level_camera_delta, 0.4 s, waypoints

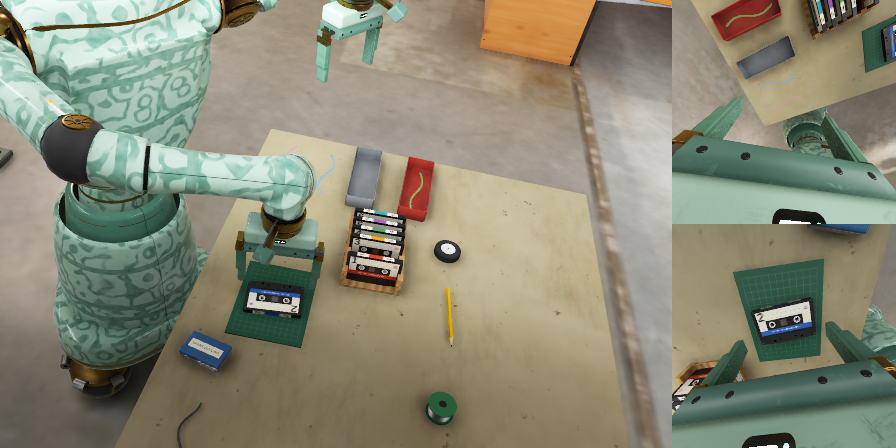R -7 787 715, -1 100 1, -100 -1 5, 110. L 85 566 1052, 0 100 0, -71 0 -70, 110. Camera 854, 8 67 73, 99 -12 0

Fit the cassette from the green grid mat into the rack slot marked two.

R497550500500501499500 L500500500
